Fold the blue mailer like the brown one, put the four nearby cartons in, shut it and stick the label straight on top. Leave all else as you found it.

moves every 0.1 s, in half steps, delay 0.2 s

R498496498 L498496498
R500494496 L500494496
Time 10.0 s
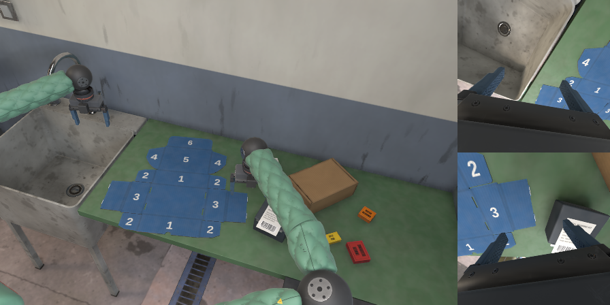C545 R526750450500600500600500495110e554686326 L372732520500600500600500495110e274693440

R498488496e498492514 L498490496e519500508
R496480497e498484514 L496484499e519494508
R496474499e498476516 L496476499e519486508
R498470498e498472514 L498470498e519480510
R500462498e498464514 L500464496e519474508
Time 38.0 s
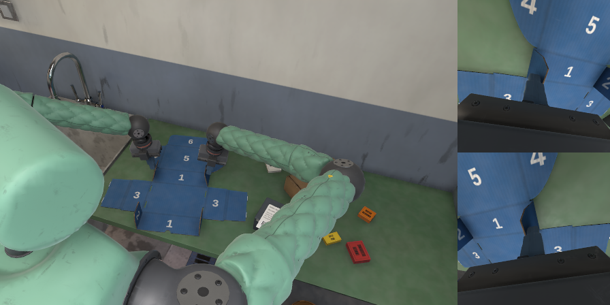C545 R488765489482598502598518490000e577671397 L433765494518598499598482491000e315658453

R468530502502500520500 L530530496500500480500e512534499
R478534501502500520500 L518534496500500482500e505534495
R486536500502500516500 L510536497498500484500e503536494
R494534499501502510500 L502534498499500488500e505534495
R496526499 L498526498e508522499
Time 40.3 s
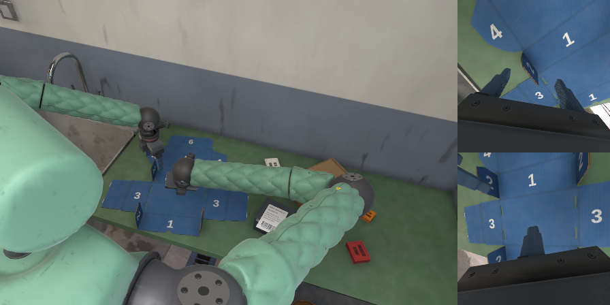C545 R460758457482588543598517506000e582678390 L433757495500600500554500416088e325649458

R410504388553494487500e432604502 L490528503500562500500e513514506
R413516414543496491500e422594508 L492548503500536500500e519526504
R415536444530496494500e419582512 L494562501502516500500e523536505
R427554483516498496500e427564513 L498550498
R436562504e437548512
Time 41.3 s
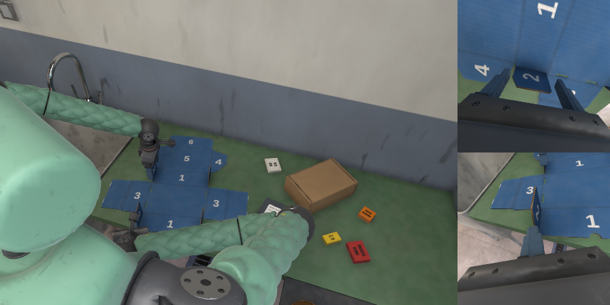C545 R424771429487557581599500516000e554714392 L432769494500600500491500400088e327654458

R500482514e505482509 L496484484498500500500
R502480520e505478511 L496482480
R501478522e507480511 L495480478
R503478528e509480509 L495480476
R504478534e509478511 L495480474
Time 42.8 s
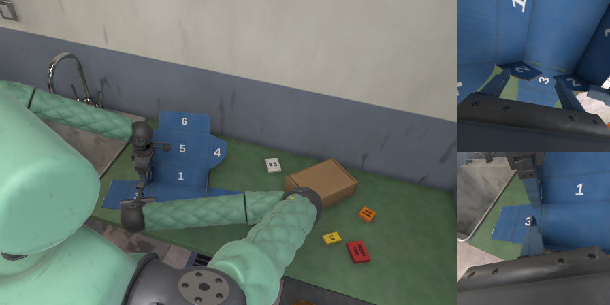C545 R428758450486557581599501517000e557701399 L430759477500600502491502400089e319648455

L497504492496500500495
R501506512 L496504482
R505508524 L495504472496502500489
R505508528 L494506468
R505510524e500492504 L494506470
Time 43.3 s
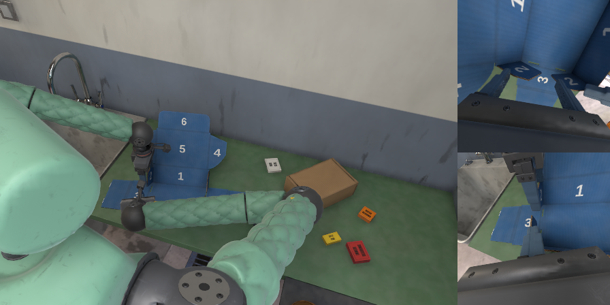C545 R428758452486557581599501517000e558700399 L430758476500600502491501400080e318648455

R504508516 L495508474
R501506506 L495508478498500498496
L496508482
L496510486498500500495e506500503
R500504500 L497514488
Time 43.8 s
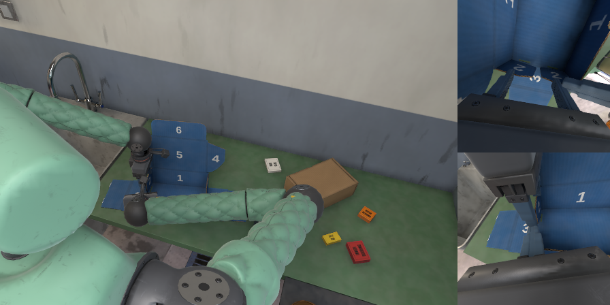C545 R429759456486557581599501516000e558699400 L429759470500600501490501400075e317649455

R502502498 L497520490
R518478484492502499500 L497520492
R542448463484504498500e545458492 L495520493
R579450468469508498500e572436483
R610478491455510497500e587426471
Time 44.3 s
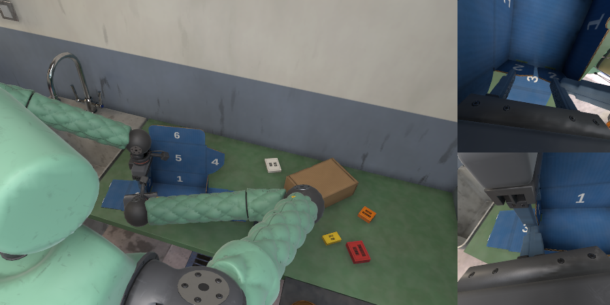C545 R430758455487558580599501516000e559699399 L429760469500600501490501400069e318649455

R630498508447512498500e592422460
R634500510445514499500e585420457
R634498510445514499500e574422459
R630498508445514497500e566432460
R632496508445514497500e556442461
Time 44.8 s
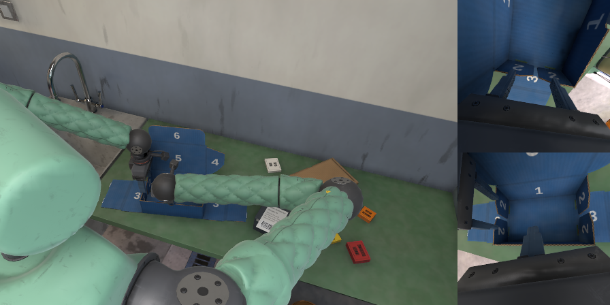C545 R459752452494584554600504506000e580680391 L429760469499600501490501400069e318649455

R632496506445514499500e546448464
R632500508453512498500
R634506508462510499500
R634518508476506499500
R640530509e543494440
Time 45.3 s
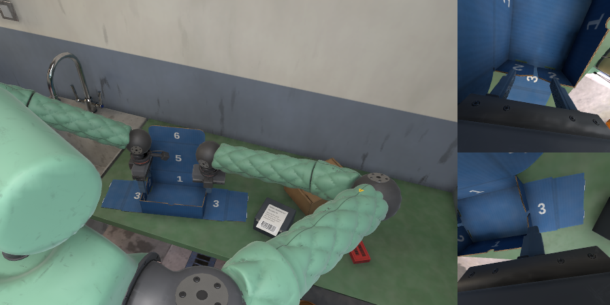C545 R494752455499599511600501493000e594666381 L429760469500600501490501400069e317649455

R626554505e537502443
R613574504
R570562499
R524524501
hold
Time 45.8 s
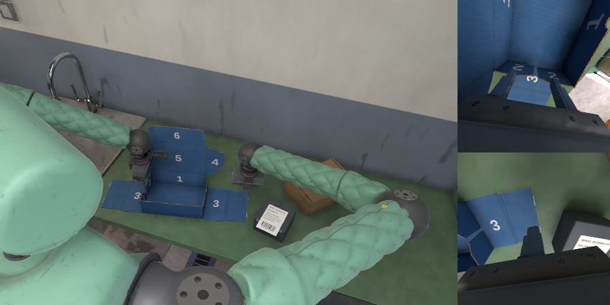C545 R528764457499600500600501490000e604666367 L429760469500600501490501400069e317649455

hold
hold
hold
R498534500500496500500 L496520497498500500504
R496568500500492500500
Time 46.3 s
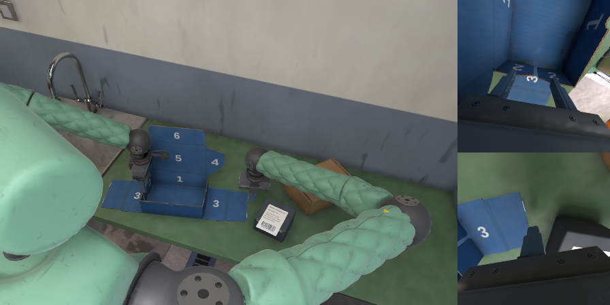C545 R531767457500600500600500490000e604667365 L429760469500600500490500400069e317649455

R496568499
R494542501500496500500e489518509
R488516501 L496522497
R484502500
R486500500502500500500
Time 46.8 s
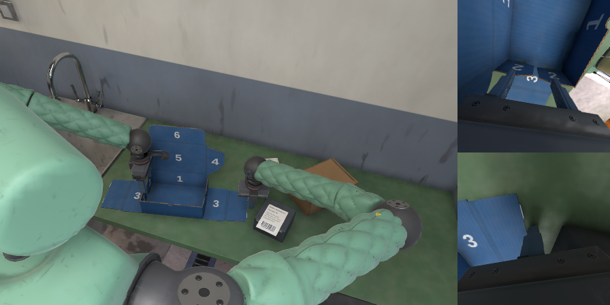C545 R531779457500600500600500494000e602673367 L429760469500600500490500400071e317649455

R492496499504500500500
R492492499512500501500
R492488499524500499500
R492484499536500498500
R490480499544500499500
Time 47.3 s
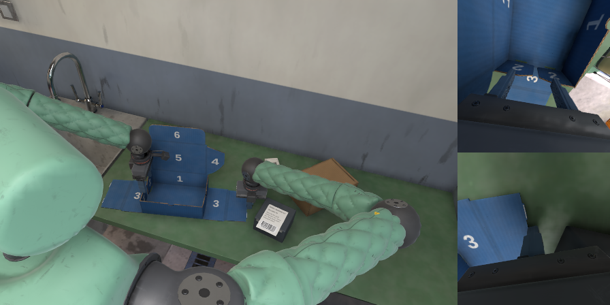C545 R530779457501600506600500494000e603673365 L430760469499600500490500400071e317649455

R488474499546500498500
R484466500542500501500e522508451
R478462501527502507500e514498470
R472460503510502515500
R464460504499500526500
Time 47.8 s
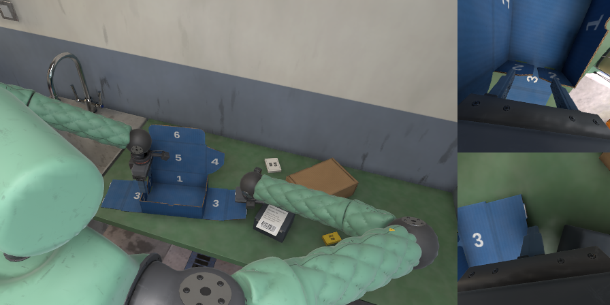C545 R529774457503593538600499493000e608675355 L430760469500600500490500401071e317649455

R460466505492496535500
R456474503481492543500e504510485
R448478504470490548500e493544489
R444484507468488552500e486552498
R442488507472486554500e483542508
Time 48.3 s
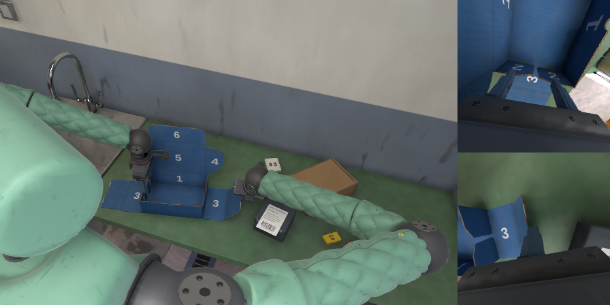C545 R521765458481592535597522493000e610673351 L430760469500600500490500401071e317649455

R458512503475488539500e478538519
R478542499476490521500
R490560497483494506500
R494564497492498497500
R494546497499500492500
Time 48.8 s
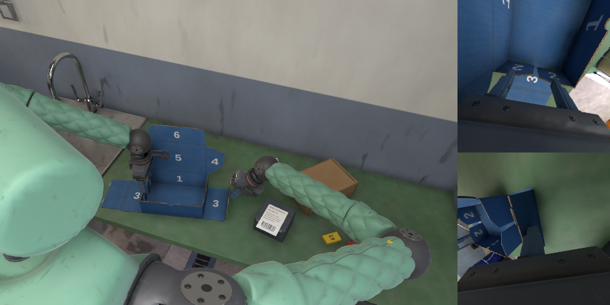C545 R511767459447584509584553492000e605684354 L430760469500600500490500401071e317649455

R494522497501500492500
R492498499
R488484499500500498514
R488472499500500502500
R488466499501500508521e506490497
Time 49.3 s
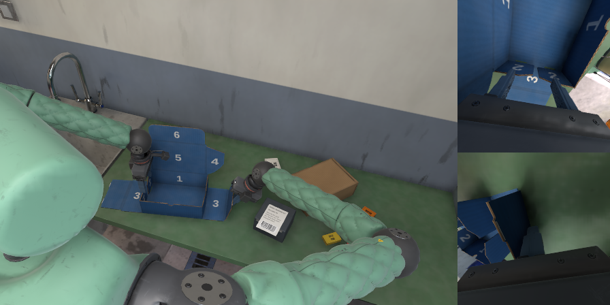C545 R511776459450587505586550491000e603688357 L430760469500600501490500401071e317649455

R480460500501500508500
R470456502501500506500
R458454503
R446458505
R440466505
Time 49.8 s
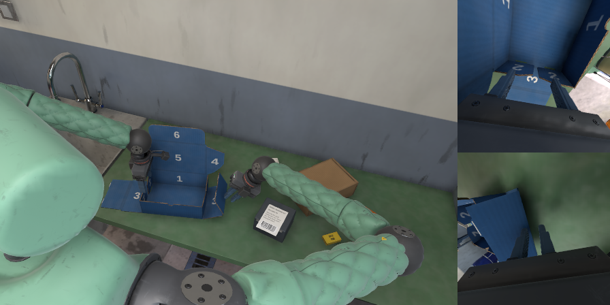C545 R508768459446584505584554491021e604685357 L430760469500600501490500401071e317649455

R438474506500500496504
R440482505499500490500e479490543
R442490505500500484510e474484552
R442498505499500474500
R448504504496500466500
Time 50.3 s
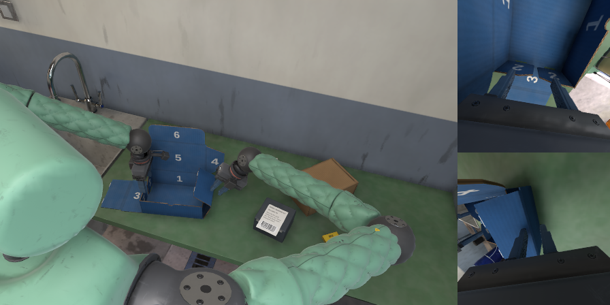C545 R494759461448585505585552491025e600683364 L430760469500600500490500401071e317649455

R462506503497500472500
hold
R496502499
hold
hold
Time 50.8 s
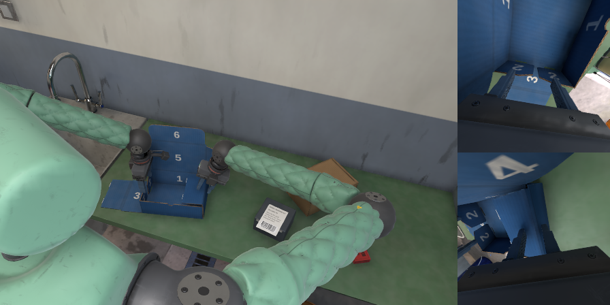C545 R484760462466594504593535490031e593679377 L430760469500600500490500401071e318649455

R495514511507500475506
R493528523514502452500
R491538525523504445500
R496544519528506452500e457498548
R501544512531506472500e478512519
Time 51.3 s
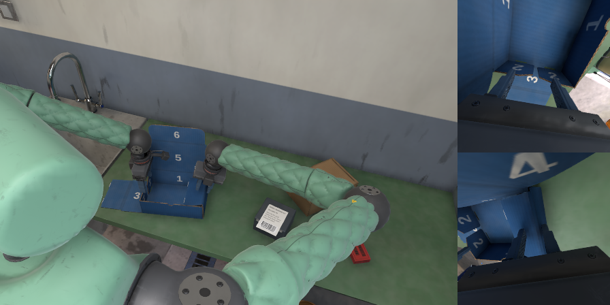C545 R484762464480598508597521492033e588677384 L430760469500600500490500401071e317649455

R503542512529502488500e494524497
R505538507520500496500e499526490
R502532504510500499493e497520494
R502522502
R502510502502500500487
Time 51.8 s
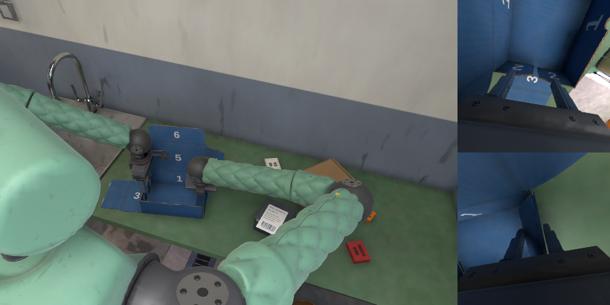C545 R484773467503595530600500490038e583680388 L430760469500600501490500401071e318649455

R506502499
R502500500500500500490
R506500499500500498490
R504500500500500500492
R502500500500500500493
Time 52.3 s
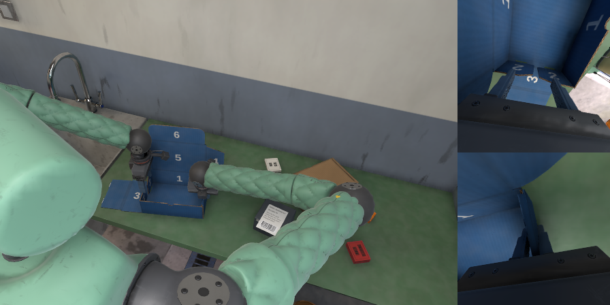C545 R486776468503595532599500490015e583682387 L430760469500600501490500401071e318649455

R498500498500500500495
R498498498500500500495
hold
hold
R497504504510500499508
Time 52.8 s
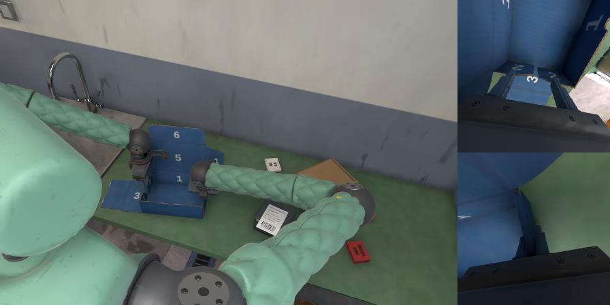C545 R487776468503595532600500490008e584681387 L430760469500600500490500401071e317649455

R497510508520500498500
R497518512524500499500
R499526512522500499508
R499534510
R499538506512500499500
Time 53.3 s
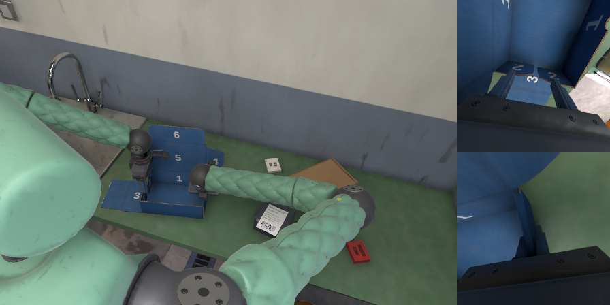C545 R487776468504592538600500490009e584683386 L430760469500600501490501401071e318649455

R499540504e495522495
hold
hold
hold
hold
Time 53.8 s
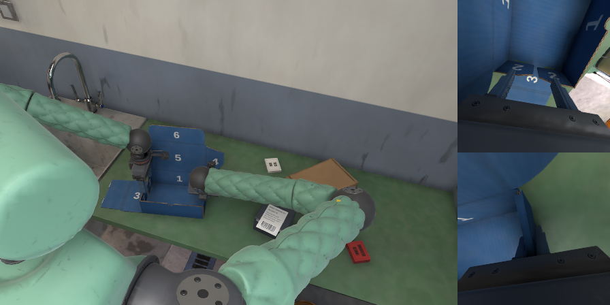C545 R487777469505591541599500490010e584683386 L430760469500600500490500400071e318649455

R499522506510500499504 L481488494500492500494
R499508506 L463458491500480500500
R499506506 L434454488500460498494e431478466
R497506504 L412472489500442498494e422484457
L405500494500424500494e424500455
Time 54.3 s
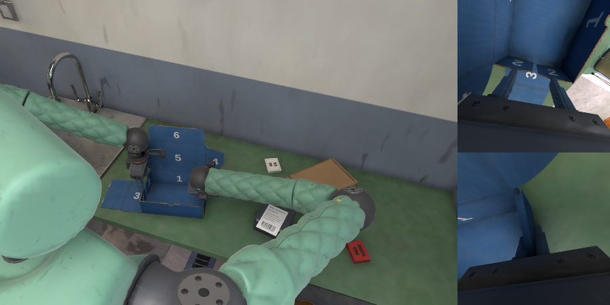C545 R487777469505591541599500490009e584684386 L426757468499600500497500400065e313648453

L414516505500416500500e439516459
L425528509498416500494e449522464
L425534513500414500500e451520464
L427534515500414500500e457522465
L427534513500414500494e462520466
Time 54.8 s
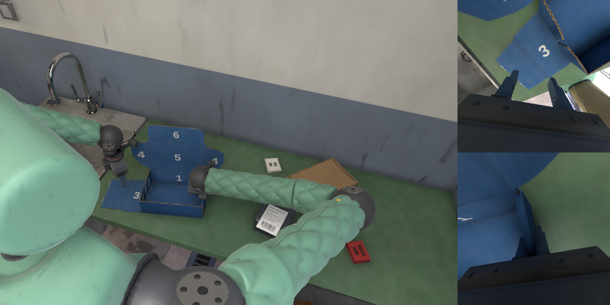C545 R487776469504591542600500490009e584683385 L405757468500600500558500419059e294648441

L425534513500412500500e459516465
L429532513500420500494
L453522508500448500500
L482508502500480500494
hold
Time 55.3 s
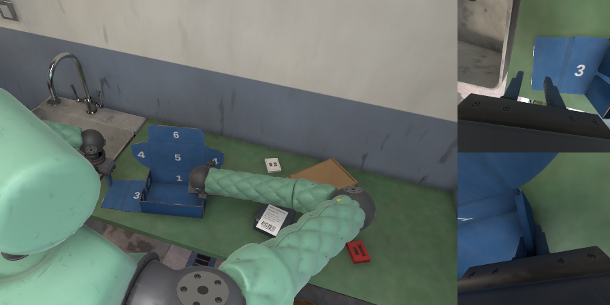C545 R487776469504591542600500490009e585683385 L386766472500600499598500482041e282653431

L500500500502502500494
hold
L498500498500500500494
hold
L498500500500500500494
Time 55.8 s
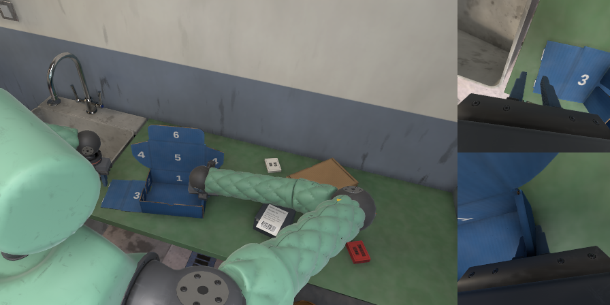C545 R487776469504591542600500490009e585683385 L384767472500600500600500490029e281653430

hold
L498500498500500500494
L500500498
L500500498500500500497
hold
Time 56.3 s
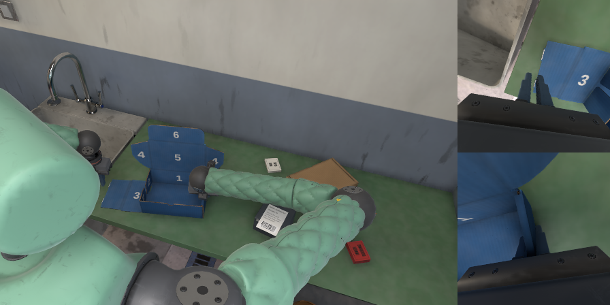C545 R487776469504591542600500490009e585683385 L384767472500600500600500491011e281653430

L498500498500500500497
hold
hold
L498536498500504498500
L496570499502508498500
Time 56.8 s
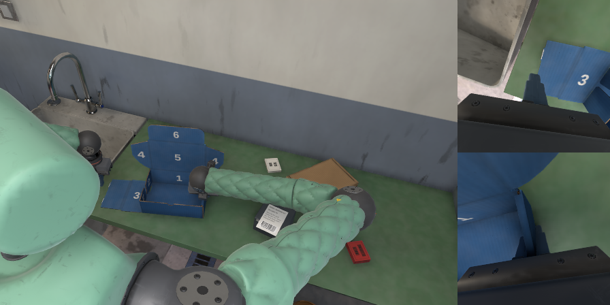C545 R487776469504591542600500490009e585683385 L385767472500600500600500491000e281653430

L496572497e520528514
L500542498e518512514
L506520497500502500500e518508514
L512506497
L510502499502500500500
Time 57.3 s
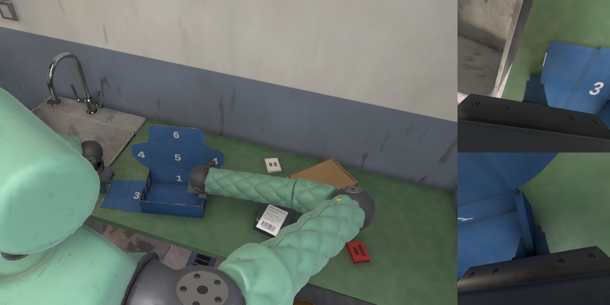C545 R487777469504591541600500490009e585683385 L385779472501600500599499487000e284658432

L506500499504500500500
L504496500514500496500
L504492500524500495500
L504486498535500494500
L506480497543500493500
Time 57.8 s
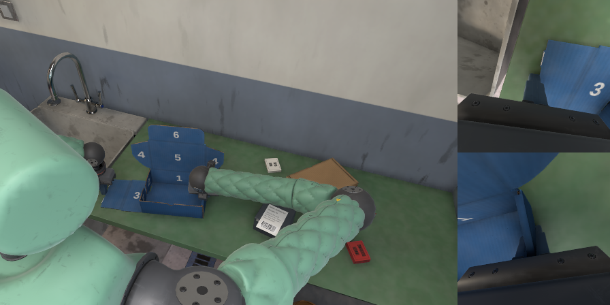C545 R487777469504591541600500490009e584683385 L386779472500600504599501487000e285658432

L510472497545500490500
L514468496541500491500
L518464498525498489500e484500486
L524462497508498483500e489488491
L530460498495500472500
